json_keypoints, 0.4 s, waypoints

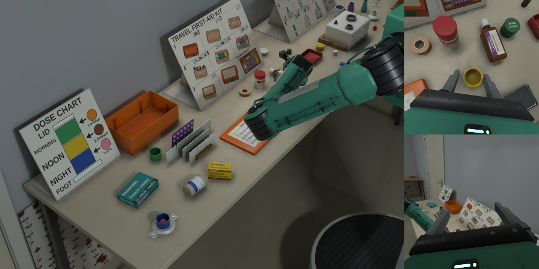R 501 -162 482, 66 75 -7, 73 -60 33, 110. L 577 -15 27, 46 -25 -85, -47 -88 1, 58. Base. Camera -461 1435 1319, 54 -53 -65, -70 -71 -1
{"right": {"points": [422.7, -252.2, 490.1, 454.1, -122.8, 460.2, 548.6, -201.1, 503.0]}, "left": {"points": [521.5, 14.9, 129.6, 558.4, -49.2, 27.3, 594.7, 19.6, 26.9]}, "base": [0.0, 0.0, 0.000]}

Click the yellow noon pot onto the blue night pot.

{"right": {"points": [422.6, -252.1, 490.1, 454.0, -122.7, 460.1, 548.5, -201.0, 503.1]}, "left": {"points": [520.7, 14.6, 129.6, 563.9, -38.6, 27.5, 588.6, 9.4, 27.2]}, "base": [0.0, 0.3, 0.000]}
